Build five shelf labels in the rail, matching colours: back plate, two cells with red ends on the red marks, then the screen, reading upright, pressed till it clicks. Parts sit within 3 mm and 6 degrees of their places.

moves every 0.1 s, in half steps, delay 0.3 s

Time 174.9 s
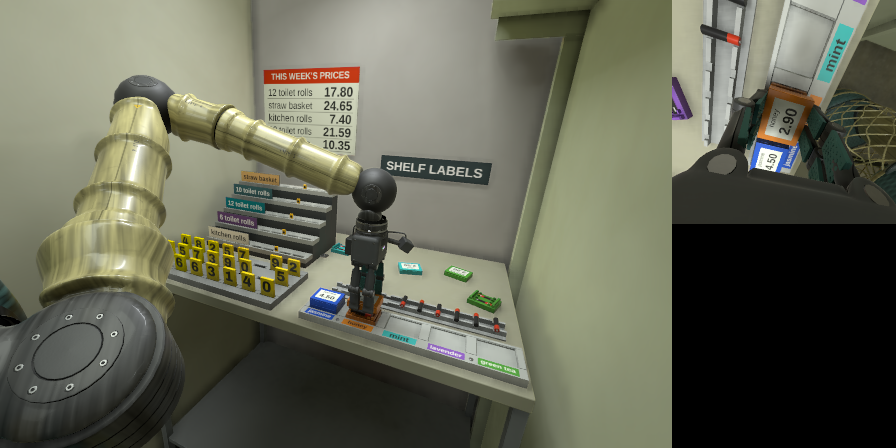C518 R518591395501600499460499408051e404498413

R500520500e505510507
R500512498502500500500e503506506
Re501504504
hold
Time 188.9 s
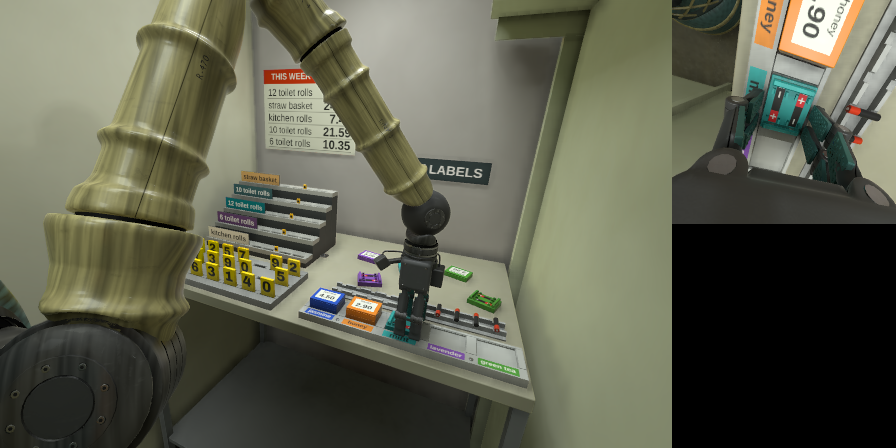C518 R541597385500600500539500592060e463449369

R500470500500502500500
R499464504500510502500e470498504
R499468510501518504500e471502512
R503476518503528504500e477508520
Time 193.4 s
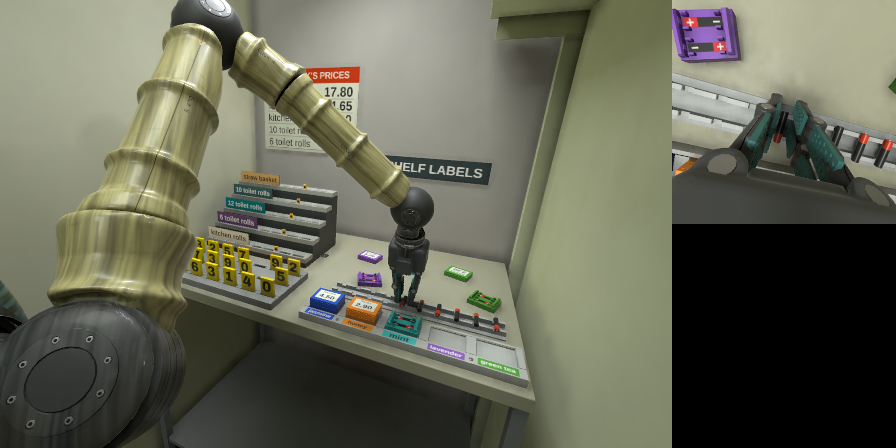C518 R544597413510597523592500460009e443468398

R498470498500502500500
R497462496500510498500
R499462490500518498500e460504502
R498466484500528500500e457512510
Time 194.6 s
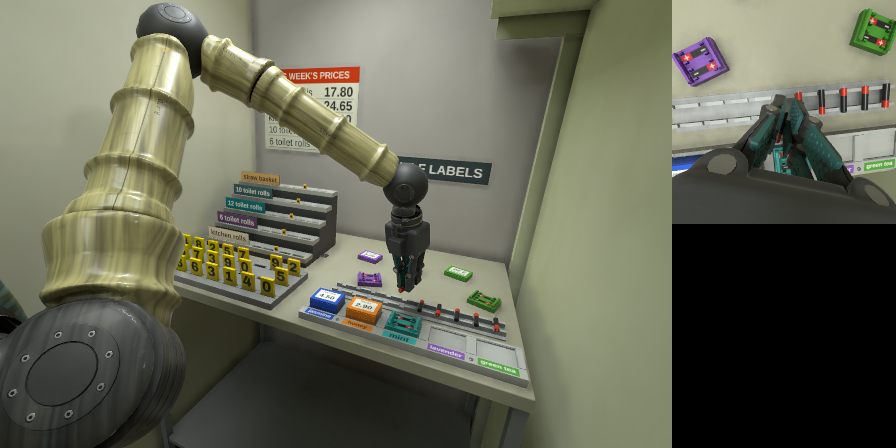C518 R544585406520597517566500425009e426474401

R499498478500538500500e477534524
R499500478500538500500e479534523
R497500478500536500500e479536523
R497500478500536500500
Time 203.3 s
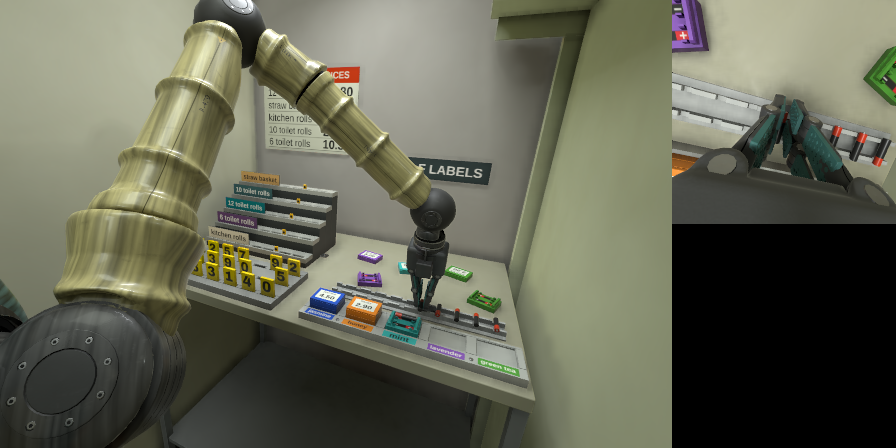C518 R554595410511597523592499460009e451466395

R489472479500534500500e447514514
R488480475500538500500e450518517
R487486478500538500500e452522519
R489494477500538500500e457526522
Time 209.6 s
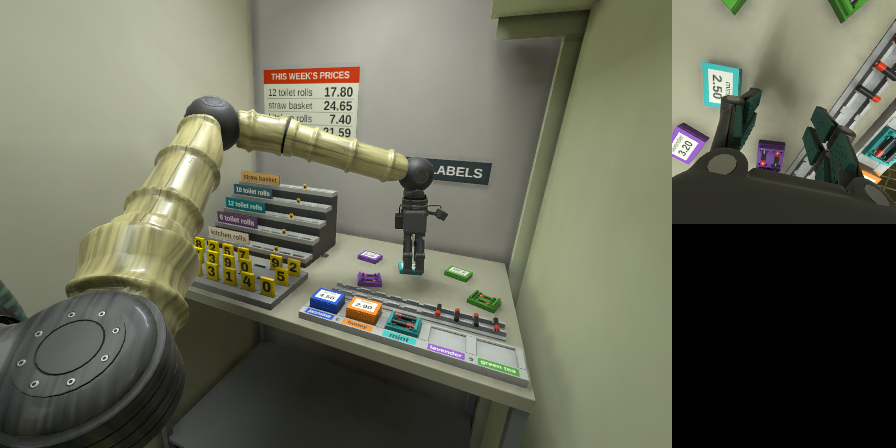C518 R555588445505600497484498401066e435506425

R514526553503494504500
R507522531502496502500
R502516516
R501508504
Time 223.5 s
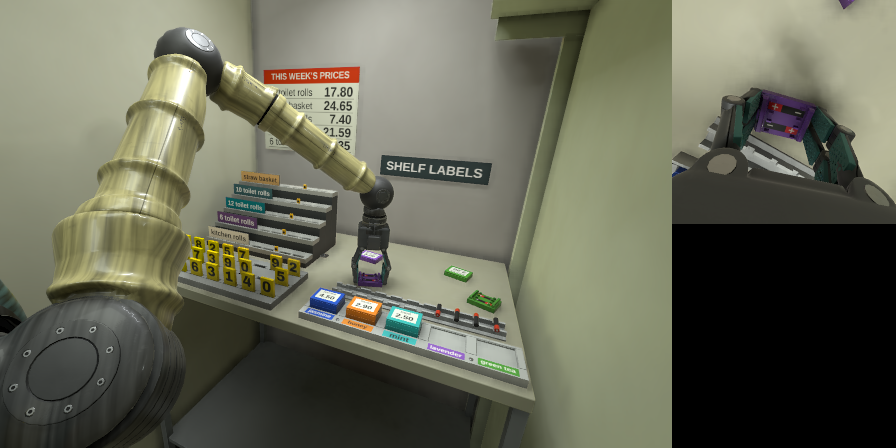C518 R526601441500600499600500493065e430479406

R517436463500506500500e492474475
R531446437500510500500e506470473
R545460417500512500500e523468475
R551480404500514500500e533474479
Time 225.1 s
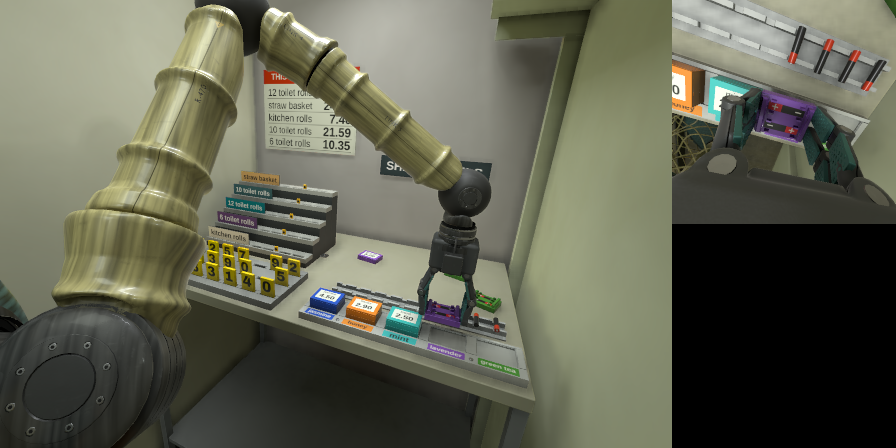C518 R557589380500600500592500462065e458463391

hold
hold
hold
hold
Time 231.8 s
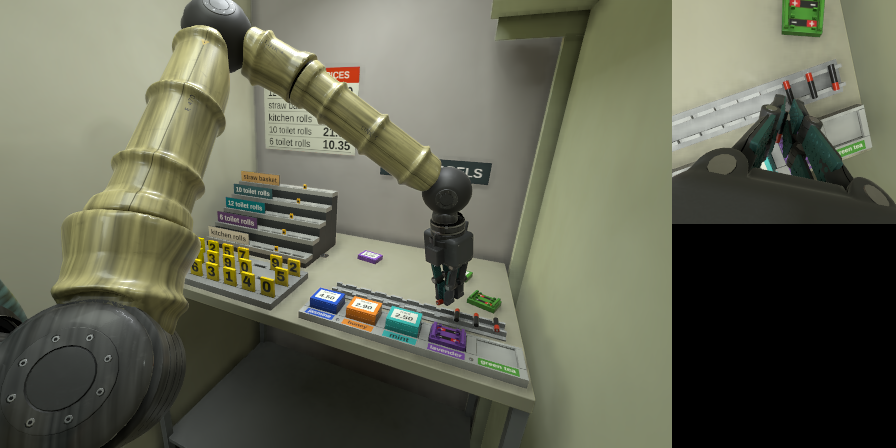C518 R563586394523597512546500411009e445471400

R499500478498538500500
R499500478500538500500
R499498478500536500500
R499500478500536500500e490540530
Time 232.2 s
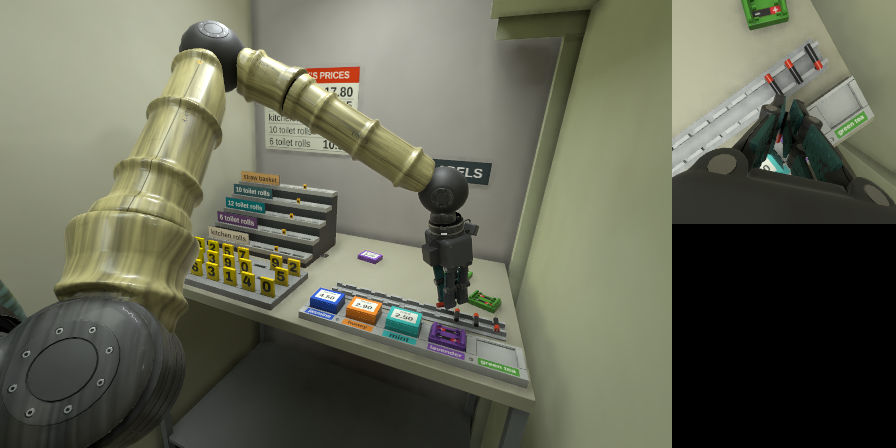C518 R563586389526597504519499402009e440480408

R499500478500538500500e490544532
R499504478500536500500e494544531
R499510480500534500500
R499516482500530500500
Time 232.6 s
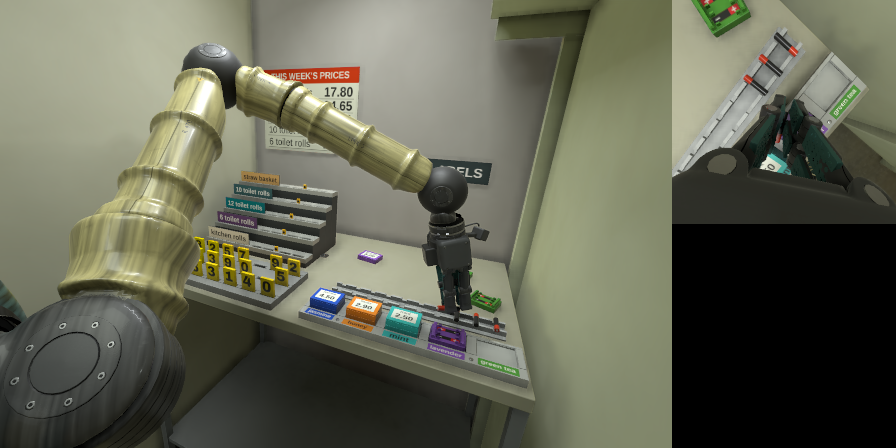C518 R563586385526597497491499400009e439488414

R500518486500524500500
R498516488500518500500
R499512492500512500500
R499506496500506500500
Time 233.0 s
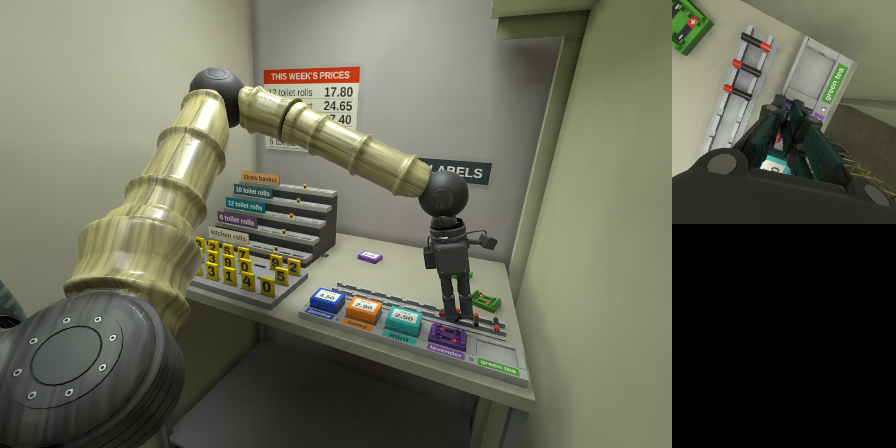C518 R563588381525597491468500405009e439495419

R500502498
hold
R498500498
hold
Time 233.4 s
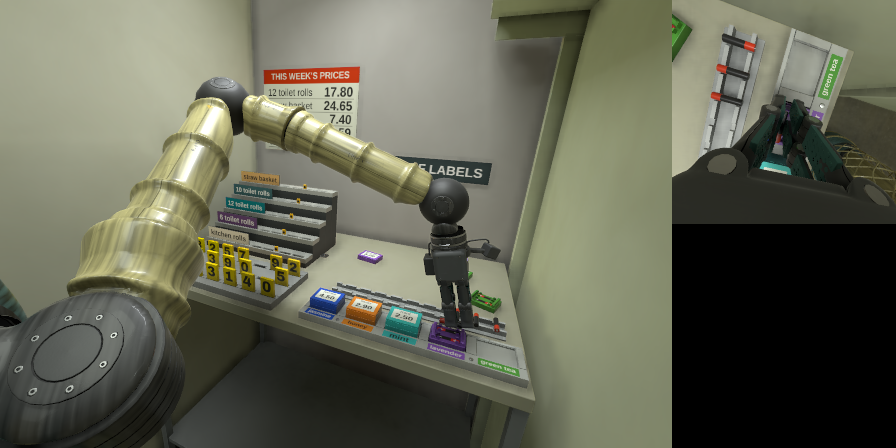C518 R563591379524597489460500408009e440497420

hold
hold
R498508500500502500500
R498516500
R500518500e503514508
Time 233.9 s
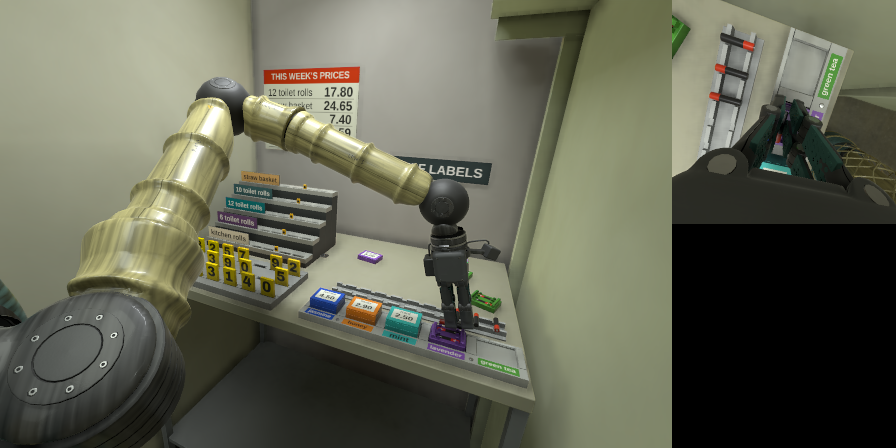C518 R562591379524597489460500408009e440497420

R500518500
R500518500
R500518500
R500518500
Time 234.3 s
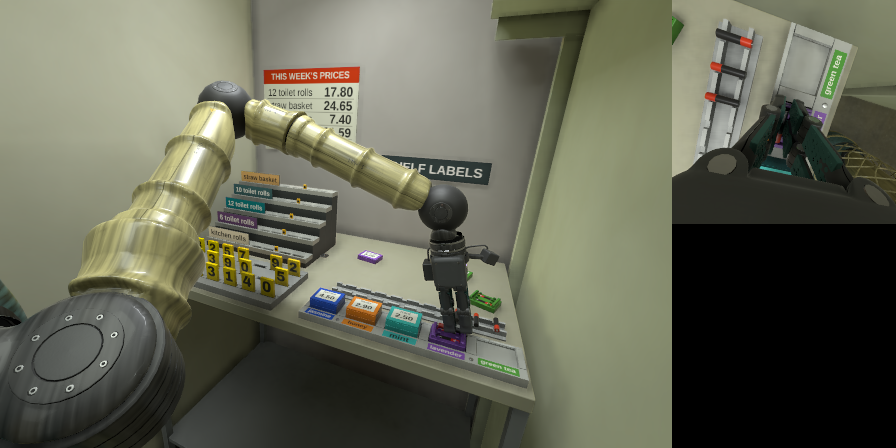C518 R562594379524597489460499408009e441499421

hold
hold
R500510500
R500502500500500498510
R500502500500500498505
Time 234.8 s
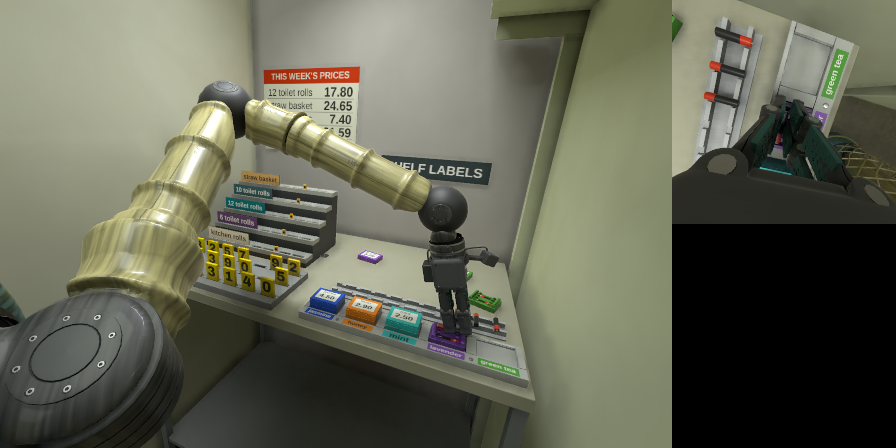C518 R562594379524597489460500408009e441499421

hold
hold
R500498500
R500486498
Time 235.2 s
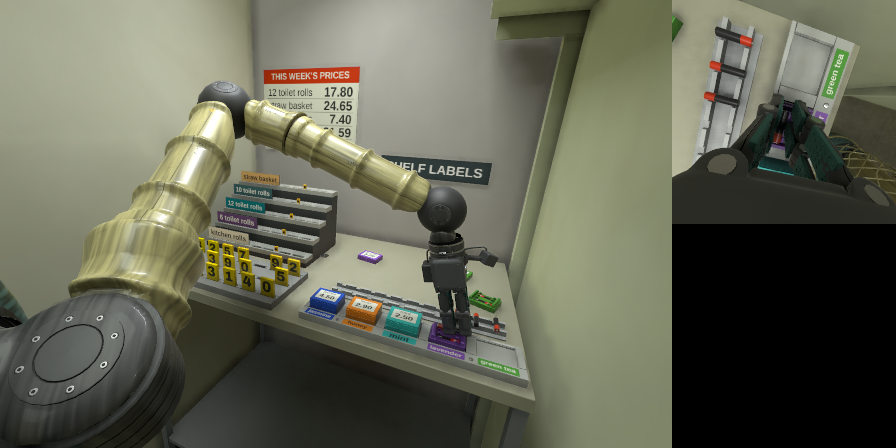C518 R562594379524596489460500408014e441499421

R500472500
R501466504500492500500e493486493
R503470508500480500500e496478488
R506480513500472500500e501468480
R506488515500466500508e506460473
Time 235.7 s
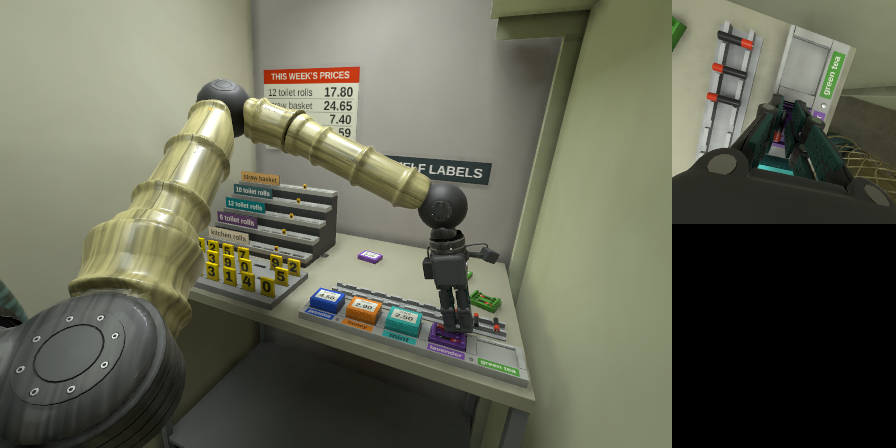C518 R562590380524596489460500408014e439497420

R507492517500464500500e510458472
R507496517500462500500e514458472
R507498517500462500500
R507498517500462500500
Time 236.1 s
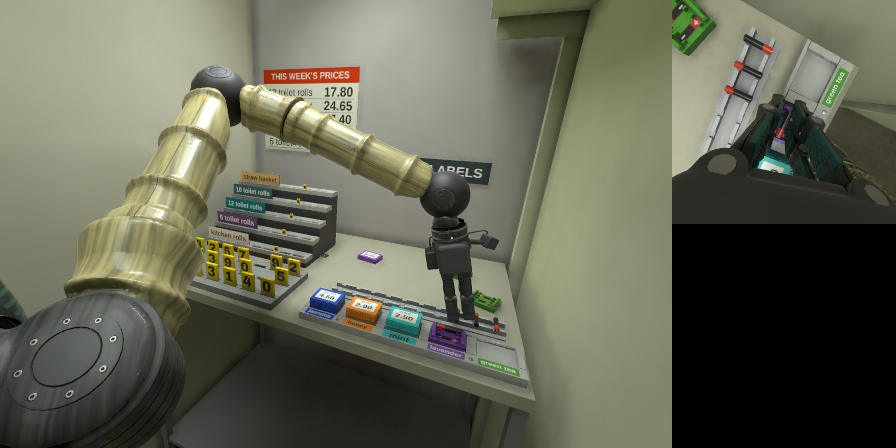C518 R564586383526596496485500401023e440489415

R507498517500462500500
R507500519500462500500e522464471
R509500519500464500500e522468473
R507498517500464500500e524466470
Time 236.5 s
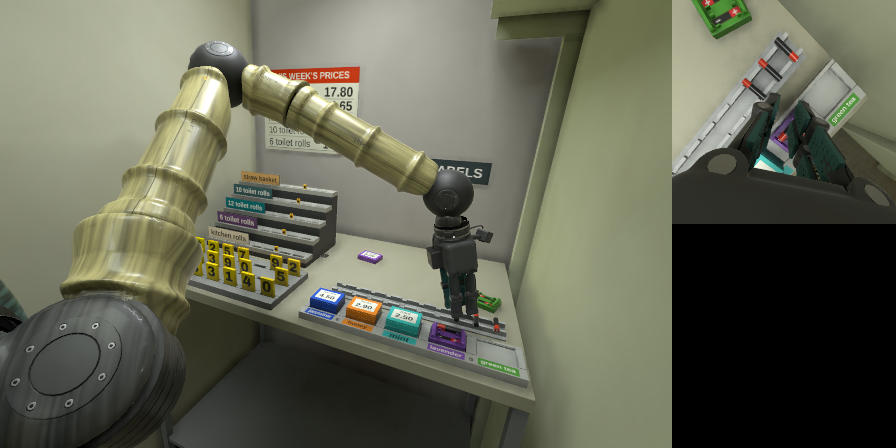C518 R565586387526597503514499401022e444479408

R507498517500462500500e527464466
R507498517500462500500e529466465
R507500517500464500500e531468465
R507500517502464500500e531468465
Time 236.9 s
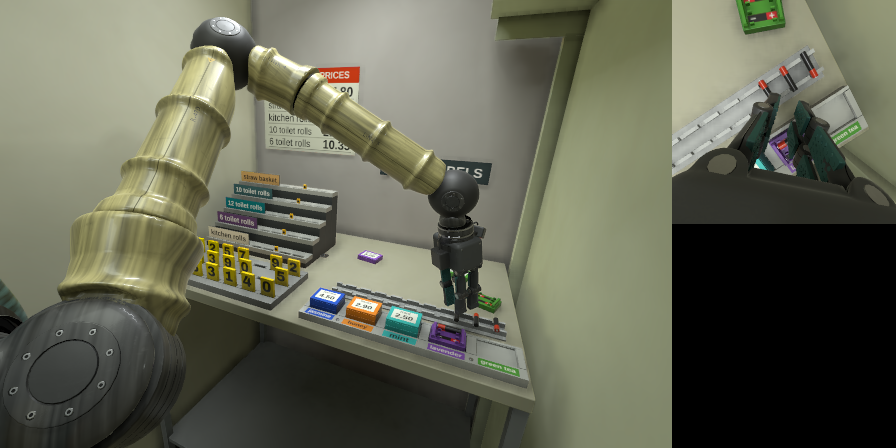C518 R567586390524597509537499407022e450472402

R505500518502462500500
R507498517500462500500
R507498517500464500500
R507500517500464500500
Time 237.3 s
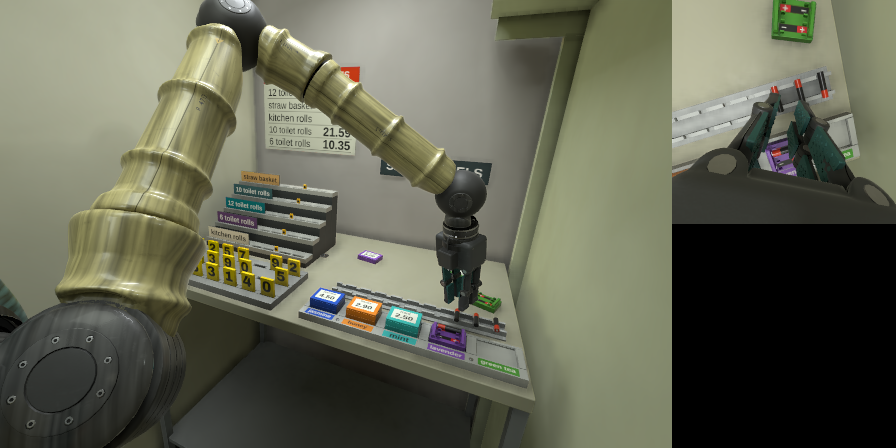C518 R569587395520597516564499423022e456466394

R506506515500464500500e536484473
R504510516500466500500e537490478
R504516514500472500500e536492481
R503518510500480500500e532496483
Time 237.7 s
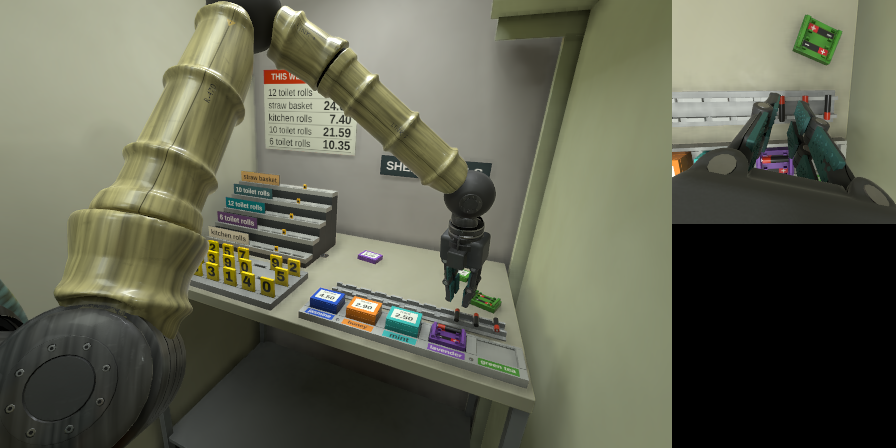C518 R570587398516597520581499441022e464461387

R501514506500486500500e525498488
R501508504500490500500e517498493
R500504502e508500497
Re504502499
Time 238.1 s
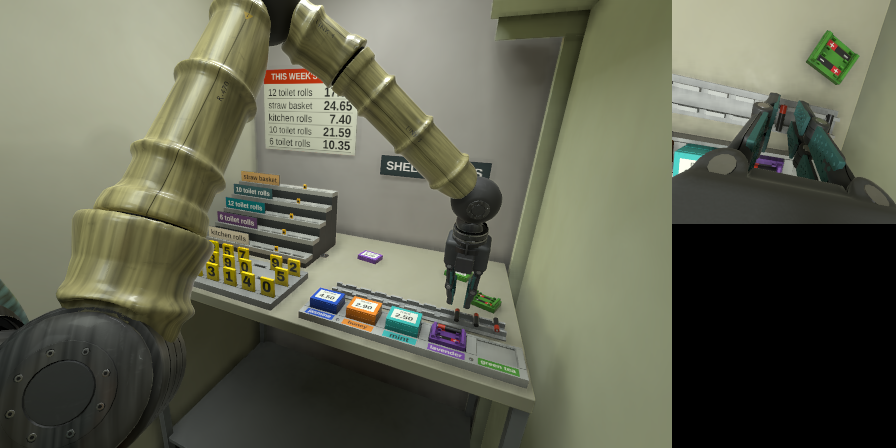C518 R571590401511597522590499457022e471460384

hold
hold
R498500498
hold
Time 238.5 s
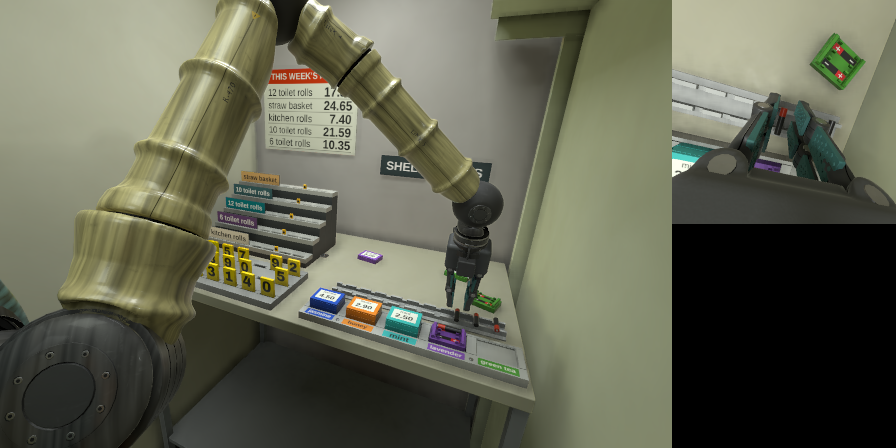C518 R571591401511597523592499460022e472460384

hold
hold
R502514502
R505528503
R504530501
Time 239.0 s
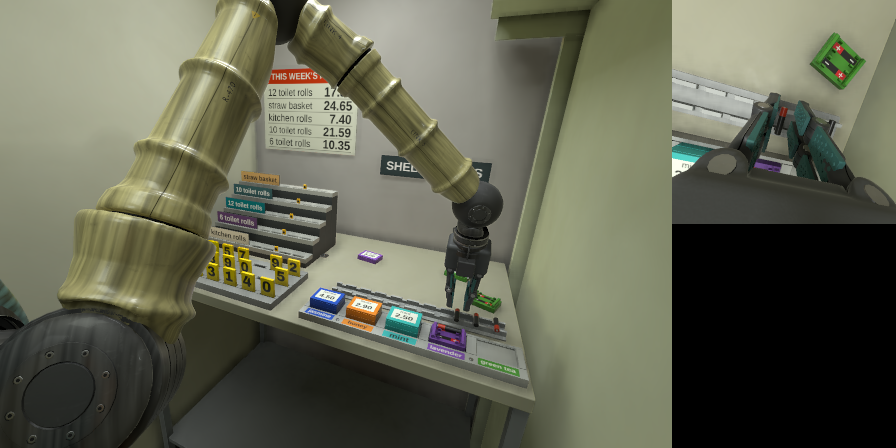C518 R571591401511597523592499460022e472460384

R500520500e514506502
R498508498e507504503
Re502502502
hold
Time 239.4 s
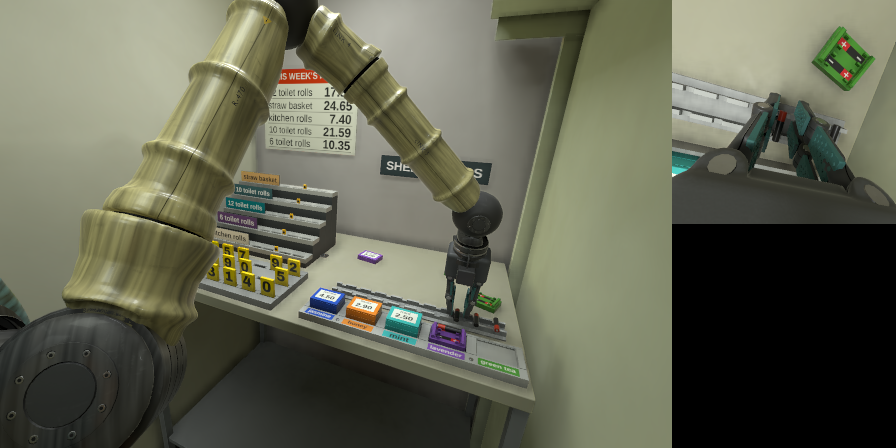C518 R572597402511597523592499460022e476461384

R498500500500500500478
hold
hold
hold
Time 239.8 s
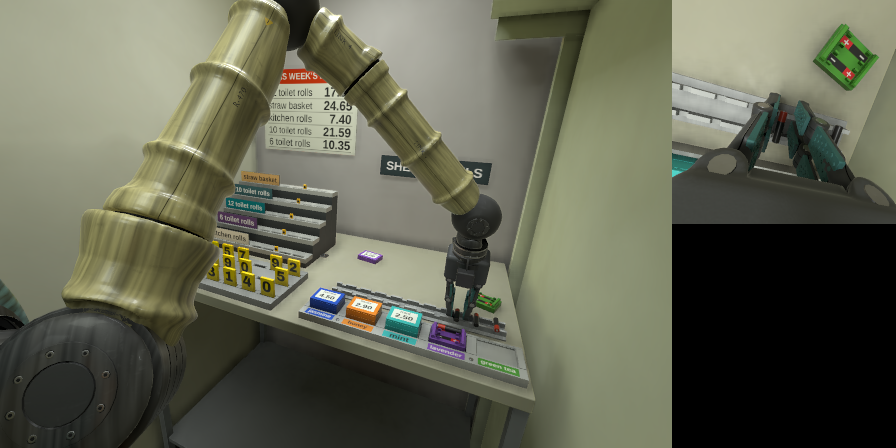C518 R572597402511597523592499460010e476462384

R500496498
R500484498
R498470498502502500500
R495462495500508500500e468496505
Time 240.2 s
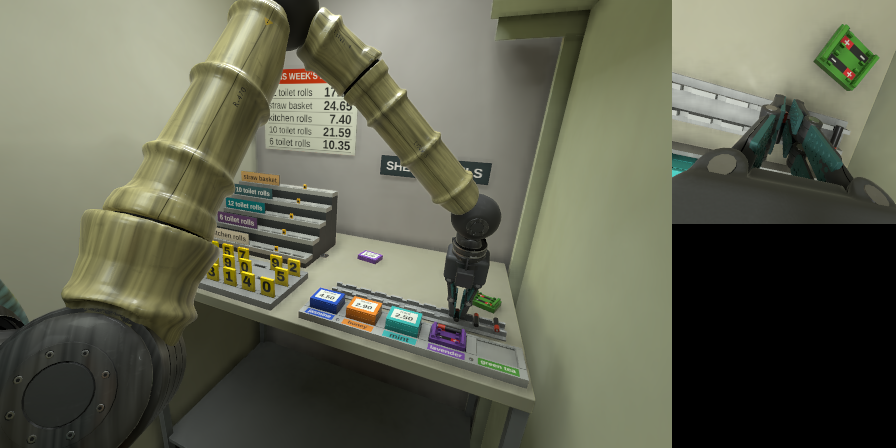C518 R572597401511597523592499460009e476462384

R494462489500518500500e458500514
R491466483500528500500e453504521
R491472479500534500500e449508524
R490480475500538500500e453514527
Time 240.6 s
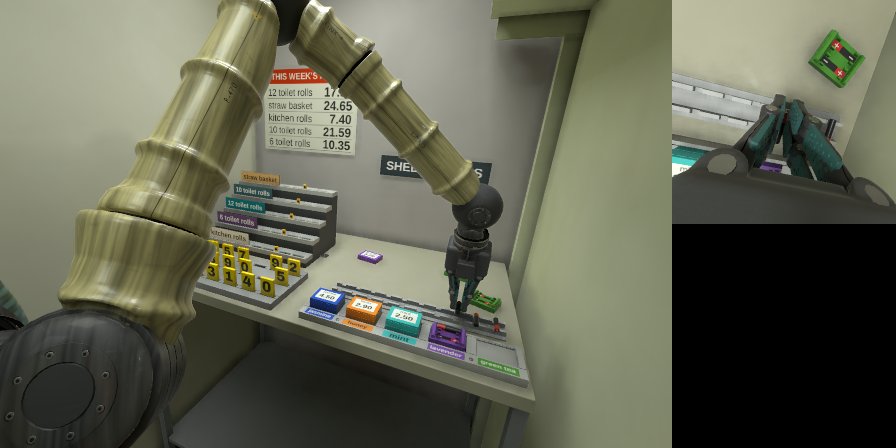C518 R571589400513597522588499452009e470460385

R489488477500538500500e456518531
R489494477500536500500e460520532
R491498477500536500500
R490498475500538500500
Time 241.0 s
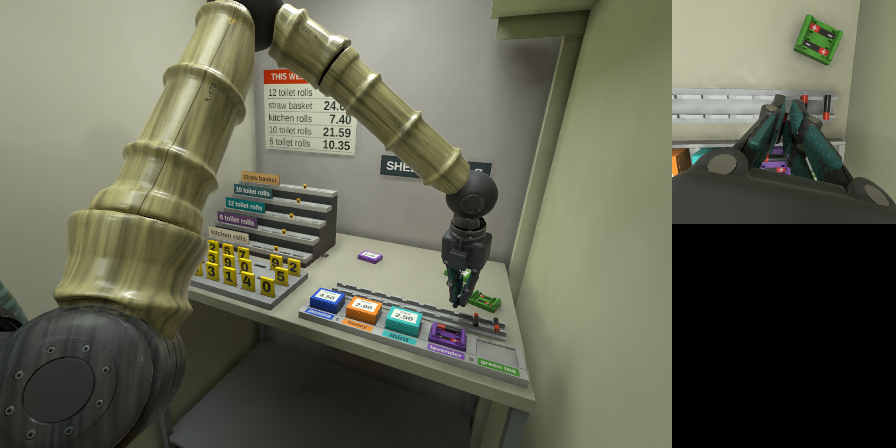C518 R569586395518597519573500432009e460463390

R488498475498538500500
R489500477498538500500
R489500477500538500500e469534537
R491500477500536500500e469536537
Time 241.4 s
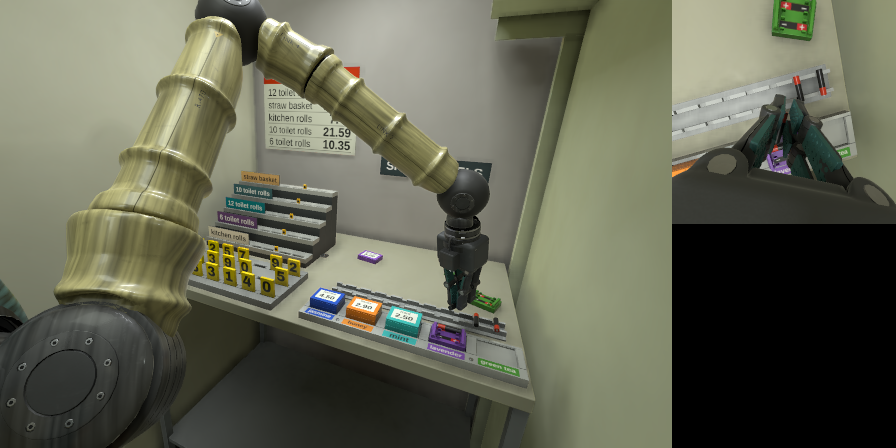C518 R567586390522597513552500414009e452468397

R489498477500536500500e471536535
R488500475500538500500
R490500475500538500500
R490500475498536500500
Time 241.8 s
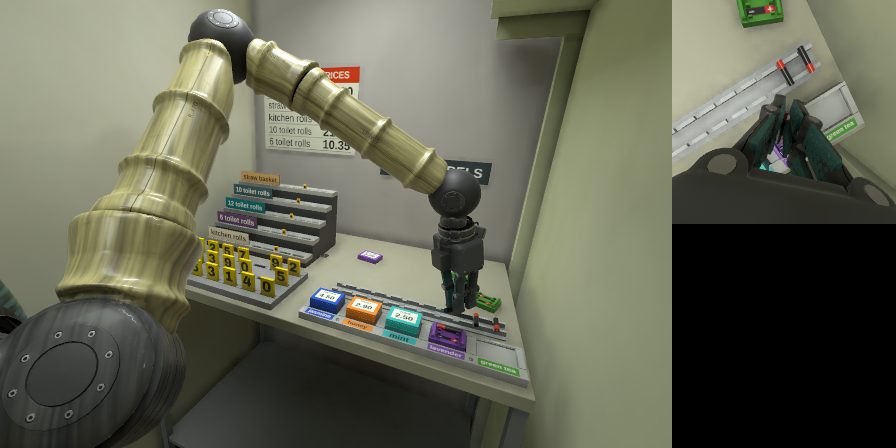C518 R565586386525597506526500403009e446475404

R489498477498536500500e477542534
R489498477500538498500e479544533
R489500477500538500500e484542531
R491506477500534500500e492538527
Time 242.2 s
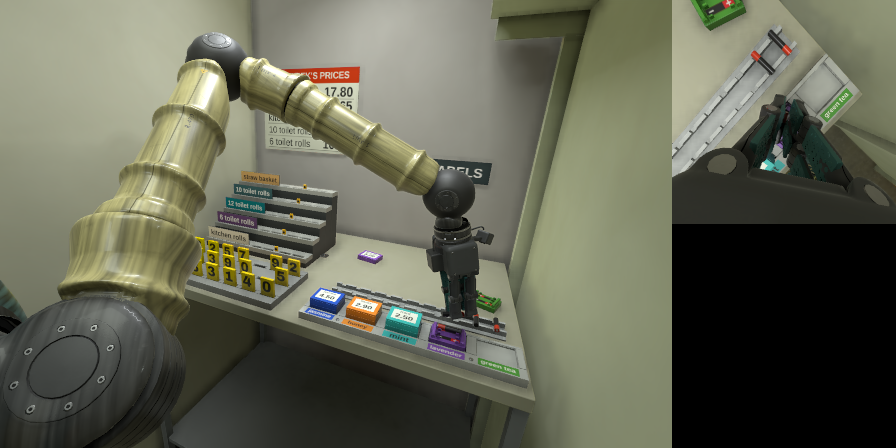C518 R563586380526597498495499400009e441483410

R491512477500532500500e496538525
R491518481500528500500
R492520487500522500500
R497514490500514500500
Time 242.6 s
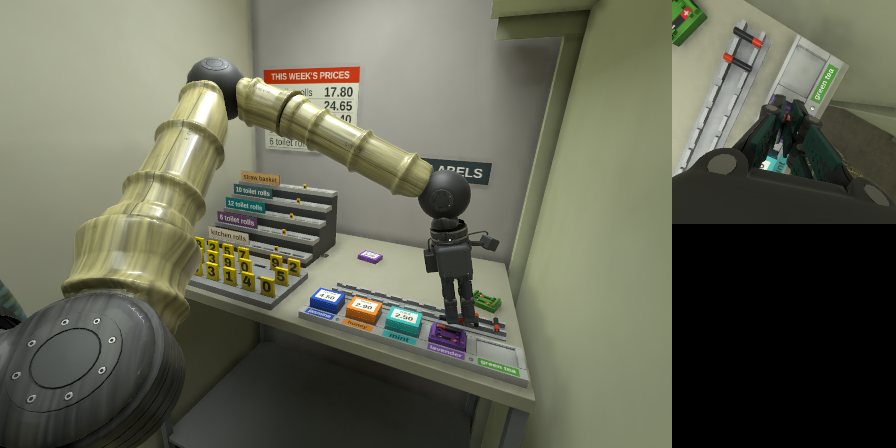C518 R561587376525596492472500404009e439491416

R497508492500508500500
R497504496500504500500
hold
hold
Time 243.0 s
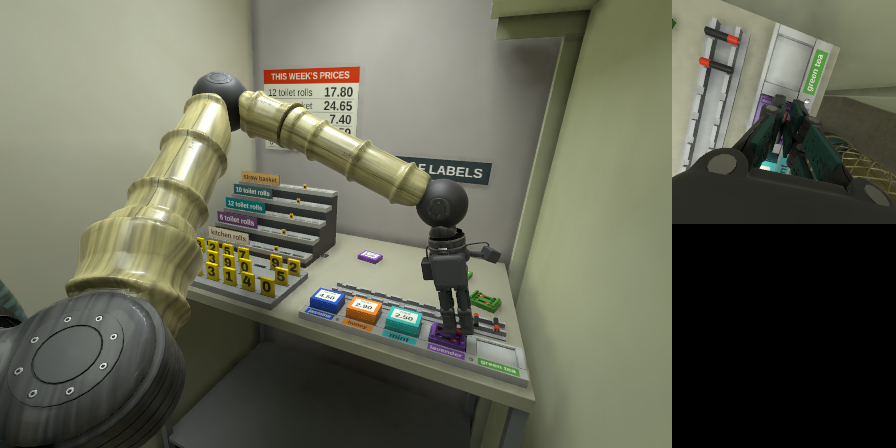C518 R560590373524596489461500408009e439495419

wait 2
R500508500
R500516500500502500500
R500520500
R500518500
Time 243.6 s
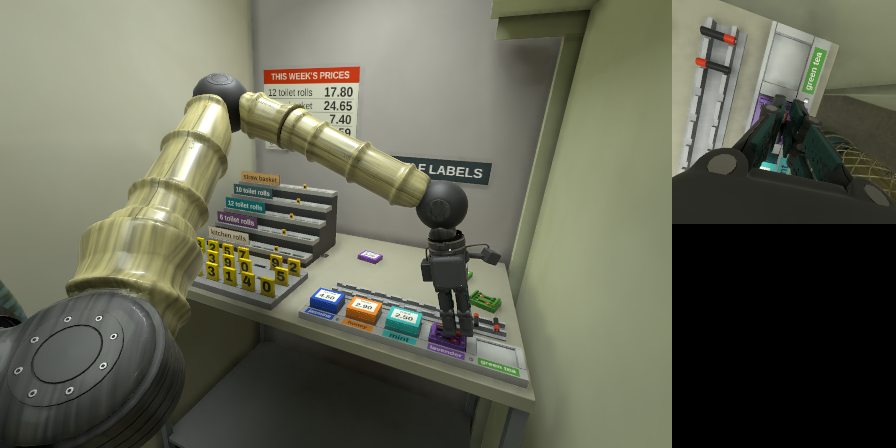C518 R560591373524596489460500408009e440495419

R500516500e507510505
R500518500
R500516500
hold
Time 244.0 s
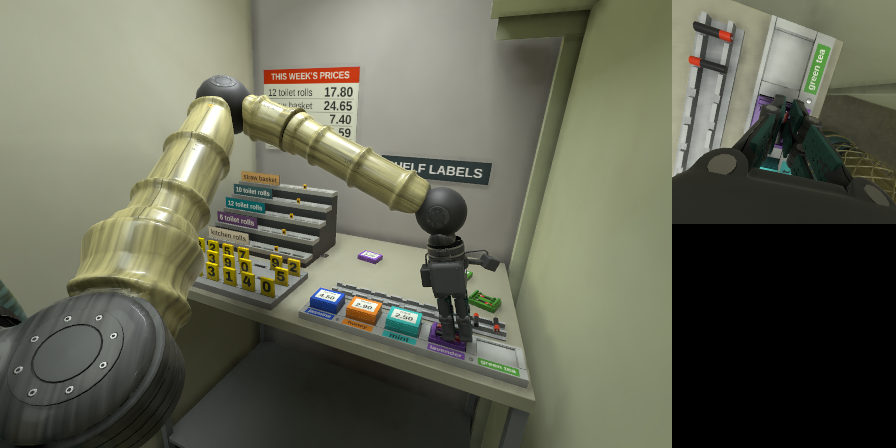C518 R560594373524596489459500409009e441496420

hold
R500510500
R500504500500500500510
R500502500500500500505
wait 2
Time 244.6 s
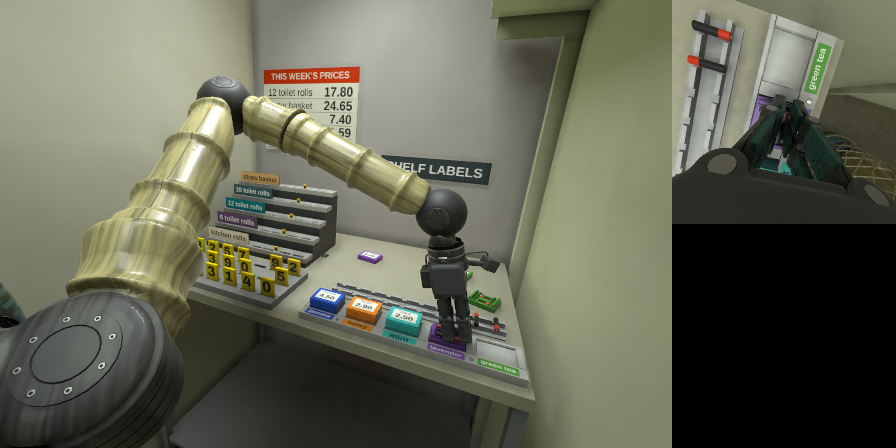C518 R560594374524597489459500409011e441496420

R500498500
R500486500
R499472504500498500500
R491464523500490500500e475492494
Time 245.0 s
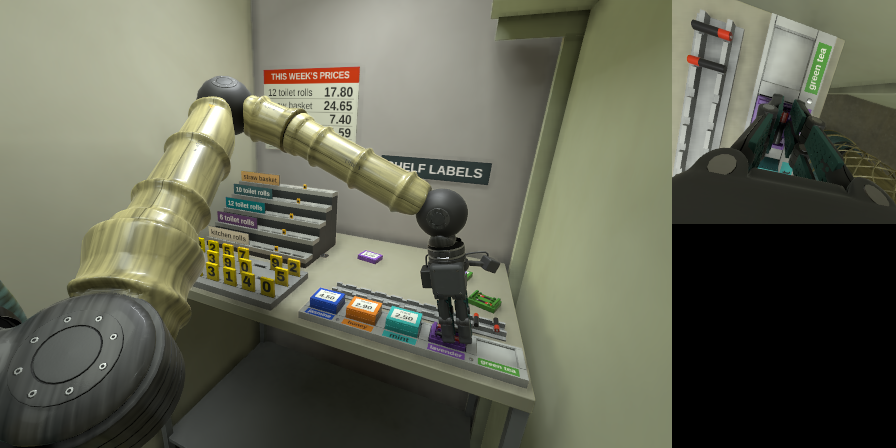C518 R560594373524597489460500409014e441496420

R485468547500482502500e465490493
R478480574501474504500e462486487
R475492591501468506540e462484485
R472498597501464508540e466486487
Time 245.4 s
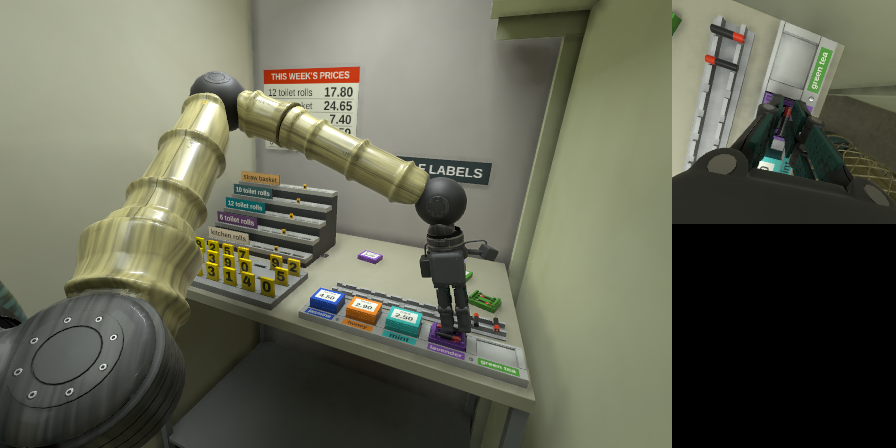C518 R558588379524597491466499406014e436494418

R470500599501462508540e472486488
R472502599501462508540e478488487
R472500599501462508500e482488488
R472500599501464508500e487490492
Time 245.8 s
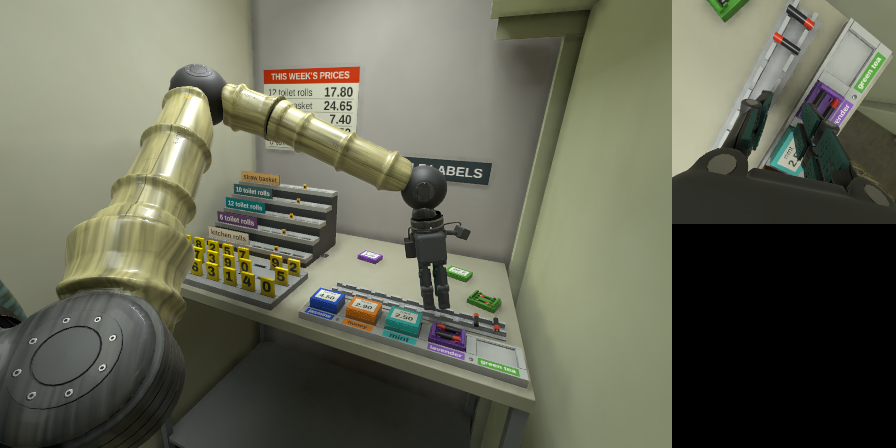C518 R553587399520598497491498400059e428492416

R470500599501464508500e491492493
R470502599501462508500e495494495
R472500599499462508500e500496498
R472500597499464506500e504498499
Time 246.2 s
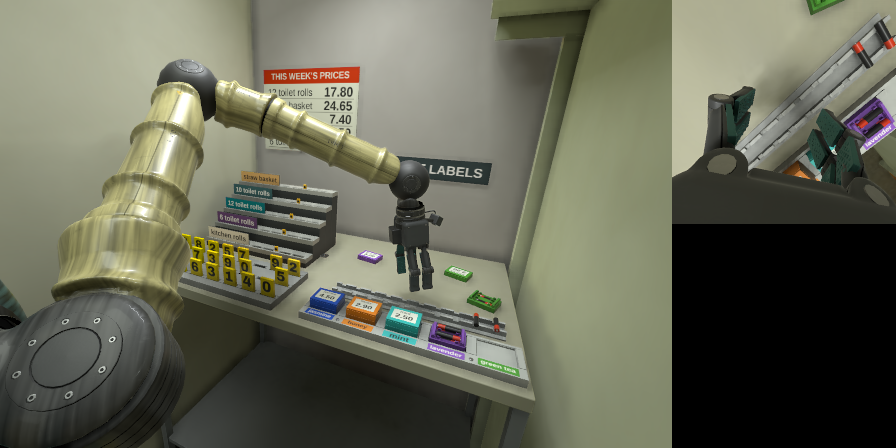C518 R547587421515599501519498402080e425490414

R472502597499464506500e506502501
R470502597499464508500e509506505
R472500599499464506500e513508508
R472500599497464507500e516508510
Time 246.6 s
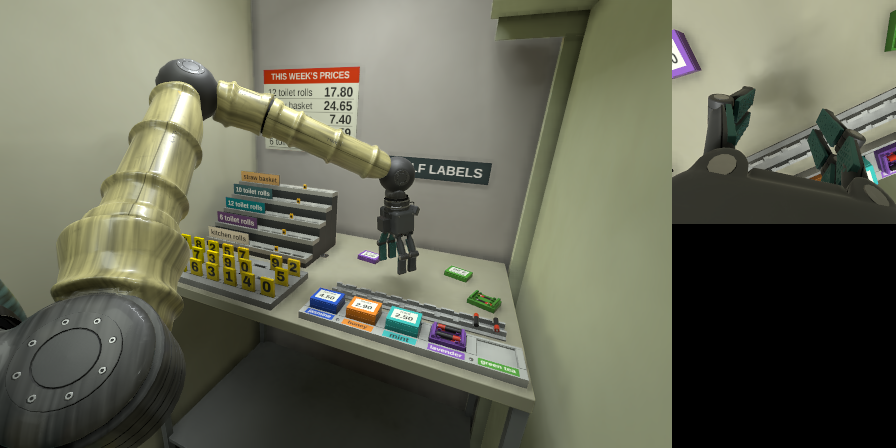C518 R540588445508600503548498412080e425491414

R472502597497464507500e520512511
R475506591497464507500e520516513
R476510584497468505500e520520515
R480518570498474502500e518520516
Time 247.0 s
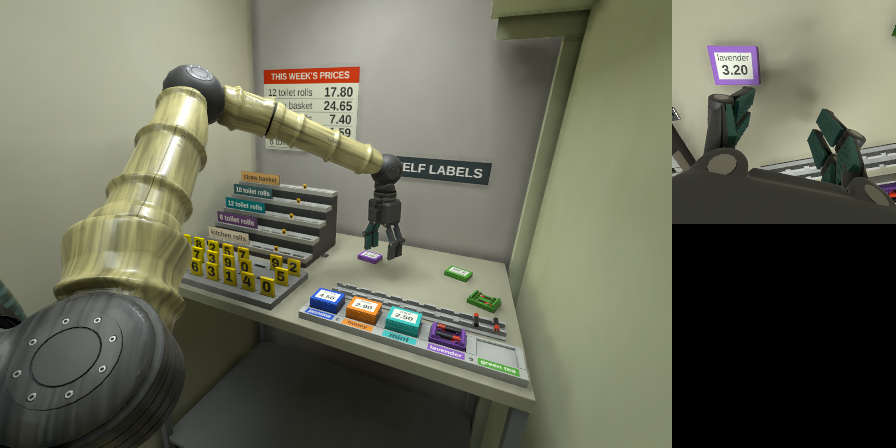C518 R534588466503600501570499428080e428493417

R485528549498482502500e516522514
R492526527500488502500e512516510
R496518515
R497506505502498500500
